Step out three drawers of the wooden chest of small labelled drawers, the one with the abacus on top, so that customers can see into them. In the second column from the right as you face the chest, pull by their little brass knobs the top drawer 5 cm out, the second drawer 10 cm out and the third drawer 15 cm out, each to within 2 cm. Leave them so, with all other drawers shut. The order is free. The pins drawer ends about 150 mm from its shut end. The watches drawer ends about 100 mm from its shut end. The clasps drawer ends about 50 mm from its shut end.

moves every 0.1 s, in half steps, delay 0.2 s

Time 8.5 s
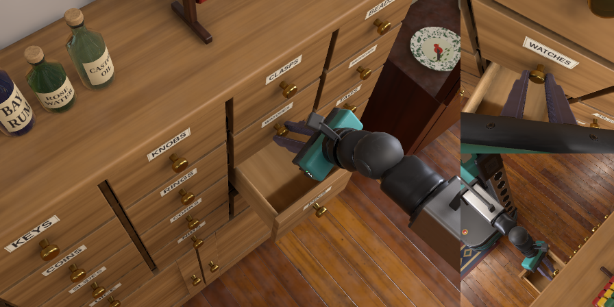C562 R524714374456571556562479575027e570662315

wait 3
R505500491
R511500482
R523500466
R533500454
R540500445
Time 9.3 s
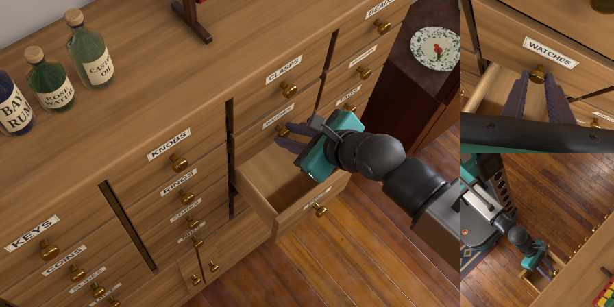C562 R526714372456571556562479575027e573662312

R543500441
R544500443
R538500447
R528500461
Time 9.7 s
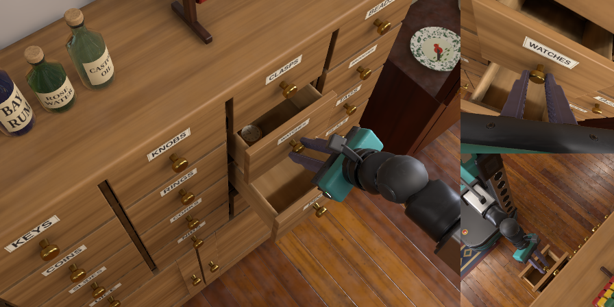C562 R534714361456570556563479575027e581662301

R518500473498500498525
R510500484
hold
hold
